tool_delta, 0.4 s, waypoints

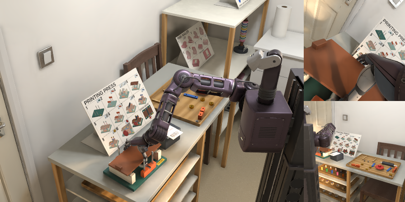R -72 1076 1184, -9 100 1, -80 -7 60, 81, tips 13 -19 98, 18 99 98, 4 99 99, -10 100 97, -24 92 83. Base. Camera 1153, 0 55 84, 100 0 0

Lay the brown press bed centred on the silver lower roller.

R500499509500501500500t497507502i500487505m501492502r501493503l500501499 B500500500
